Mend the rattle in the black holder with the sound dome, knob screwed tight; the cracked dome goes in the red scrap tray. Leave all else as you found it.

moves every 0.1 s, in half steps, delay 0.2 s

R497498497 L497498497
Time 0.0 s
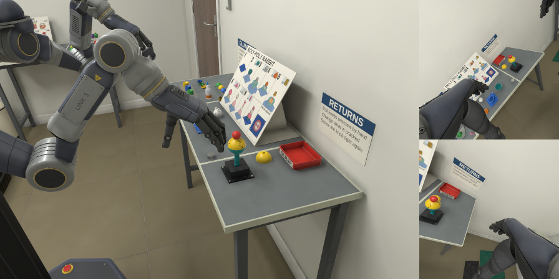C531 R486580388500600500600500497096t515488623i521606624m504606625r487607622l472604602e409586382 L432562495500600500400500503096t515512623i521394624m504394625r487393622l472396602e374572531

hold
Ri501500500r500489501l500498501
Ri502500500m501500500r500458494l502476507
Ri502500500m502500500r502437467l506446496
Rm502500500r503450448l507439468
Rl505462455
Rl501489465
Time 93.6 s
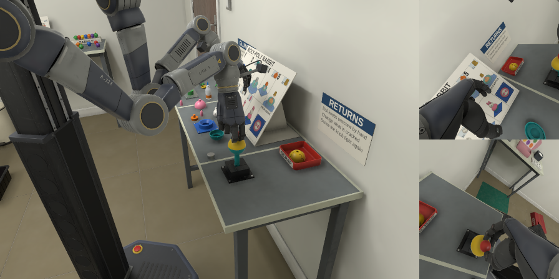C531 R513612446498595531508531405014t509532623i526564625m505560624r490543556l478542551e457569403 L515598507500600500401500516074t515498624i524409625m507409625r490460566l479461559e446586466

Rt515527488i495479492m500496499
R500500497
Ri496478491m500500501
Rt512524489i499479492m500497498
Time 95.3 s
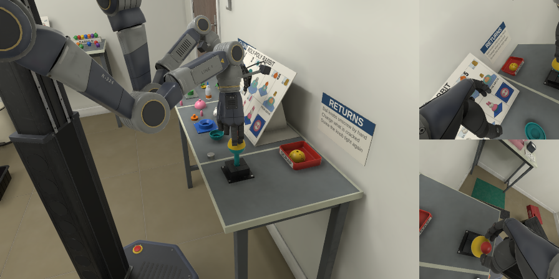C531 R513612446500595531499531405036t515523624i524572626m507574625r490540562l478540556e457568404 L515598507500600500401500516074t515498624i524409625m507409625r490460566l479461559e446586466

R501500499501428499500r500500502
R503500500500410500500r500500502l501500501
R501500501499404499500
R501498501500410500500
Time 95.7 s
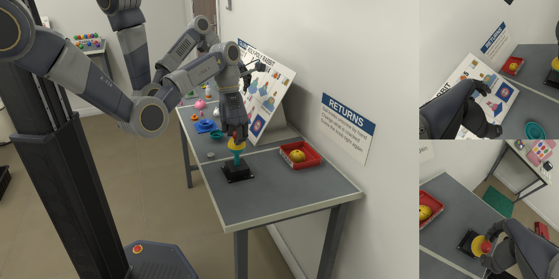C531 R513611446492595530524531408034t515522624i523571626m507572625r490540564l478540558e457570400 L515598507500600500401500516074t515498624i524409625m507409625r490460566l479461559e446586466

R500498503500428500500l500499501e503508468
R499498501500452500500
R499498499500478500500
R499498499501494499500
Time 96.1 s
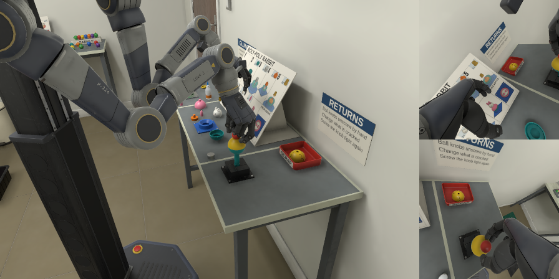C531 R513611446474595517579531447034t515522624i523571626m507572625r490540566l479539559e456573393 L515598507500600500401500516074t515498624i524409625m507409625r490460566l479461559e447586466

hold
hold
R497500500500502500500t500505501i500493500m500494500
R497500500500504500500t500511501i500487500m500488500
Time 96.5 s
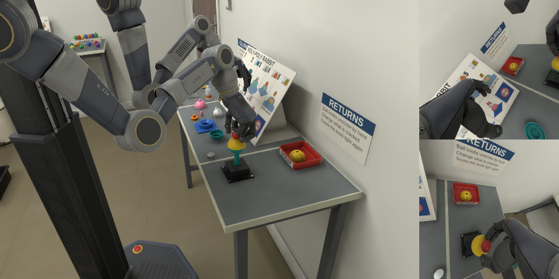C531 R513611446473595515584531455034t515522624i523571626m507572625r490540566l479539560e456574391 L515598507500600500401500516074t515498624i524409625m507409625r490460566l479461559e447586466

R497500500500506500500t500511500i500488500m500488500
R499498499500506500500t500502500i500498500m500494500
R497500500500504500500t501510497i499495498m499498498l500500499
R496500498500504500500t503523493i498490496m499493496r500500498l501501498
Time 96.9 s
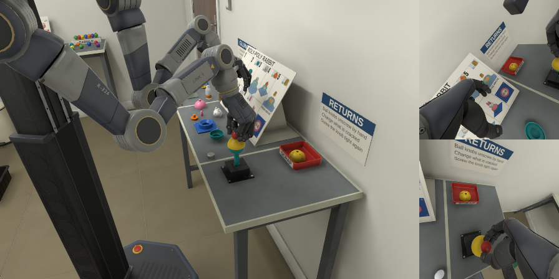C531 R513612446473595515583531453021t514527626i524563627m507563626r490540566l479539560e456573392 L515598507500600500401500516074t515498624i524409625m507409625r490460566l479461559e447586466

R496500498500504500500t504531488i498485494m499489494r500500497l501500497
R496500498500506500500t504530488i497484494m500488494r500500497l501500497
R497498497500512500500t504531488i497482494m499486494r500500497l501500497
R497498497500518500500i497481494r500500497
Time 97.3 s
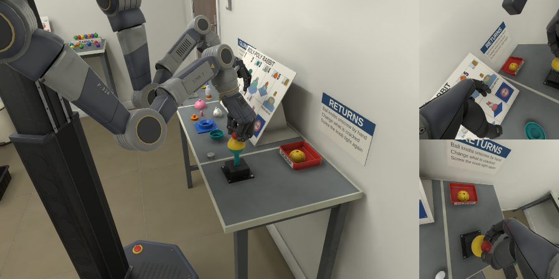C531 R513612446474595516581531450019t514529625i524563626m506562625r490540564l479539558e456573392 L515598507500600500401500516074t515498624i524409625m507409625r490460566l479461559e447586466

R497500497500528500500t504531487i497481493r500500497l500500498
R496500498500536500500t505532487i496481493m500486494r500500497l500500498
R495498497501536501500
R495500497501534501500t508532486m500485493r500501498l500501498
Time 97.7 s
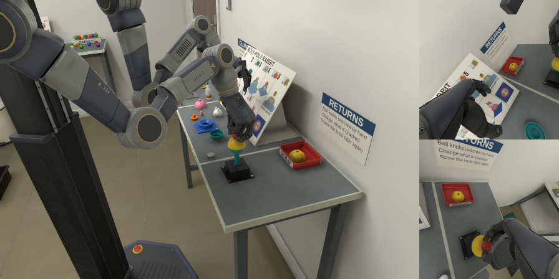C531 R514612446477595519574530439017t513530624i525563626m505562625r490540561l479539555e457573394 L515598507500600500401500516074t515498624i524409625m507409625r490460566l479461559e447586466

R495498497500530500500t510532487
R495498497500526500500t512531487m500485493r499501498
R495498497500518500500t513530488r499501499l500501499
hold
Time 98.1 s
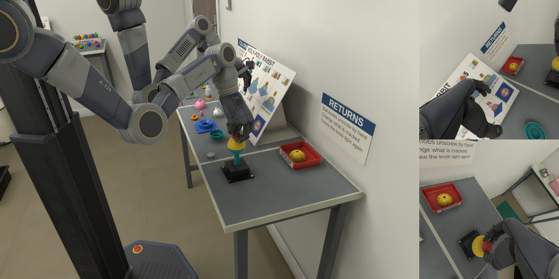C531 R513612446482595525556531423017t509530624i524562626m505563625r491540558l479540552e457572397 L515598507500600500401500516074t515498624i524409625m507409625r490460566l479461559e447586466

Rt514529488i497484493r500501499l500501499
Rt515529489i497484494r500501499
Rt512522493i497488496m499488496
Rt504508499i498496499m500496499
